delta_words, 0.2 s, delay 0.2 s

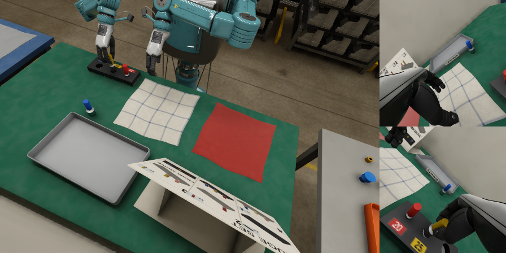R -291 588 708, 1 100 -1, -31 -1 -95, 13, tips 15 32 124, 22 60 126, 4 59 125. L -87 541 628, 0 100 0, 23 0 97, 63, tips 15 -8 124, 21 -85 126, 4 -85 125. Base. Camera 686, 8 84 54, 100 -9 0

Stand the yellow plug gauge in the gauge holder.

R down 22 close 13t502516495i499488496m500495498 L right 0 tipaway 0 open 1t500500500i500500500m500500500 B500500500
